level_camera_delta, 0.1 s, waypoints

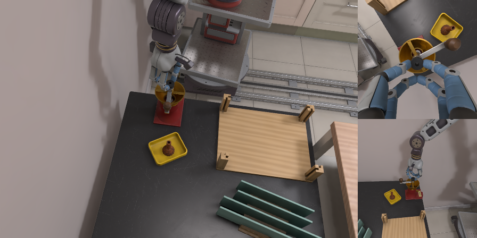R -2 740 601, 0 100 0, -53 0 -85, 20, tips 18 -18 146, 18 18 146, -18 5 142, -18 -6 142. Base. Camera 929, 5 85 52, 100 -6 0

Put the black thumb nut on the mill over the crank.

R511500507500585500485t500516493i500478490m500491496r500509495 B500500500
